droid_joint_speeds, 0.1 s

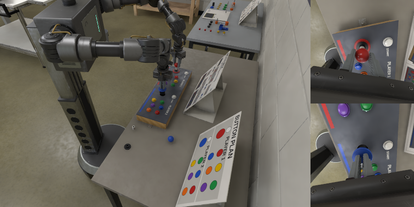R joints 88 -3 -113 81 -67 2 102, 501 -5 119, 0 0 -100, 96 -30 0, 8. L joints 96 21 -133 79 -51 13 -163, 591 260 117, 0 0 -100, 73 -68 0, 33. Torso joints 881. Base. Camera 540 -949 907, -7 71 -70, 100 8 -1

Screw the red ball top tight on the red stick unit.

[0.00, 0.00, 0.00, 0.00, 0.00, 0.00, 0.00, 1.00, 0.00, 0.00, 0.00, 0.00, 0.00, 0.00, 0.00, 0.79, 0.000, 0.000, 0.000, 0.00]
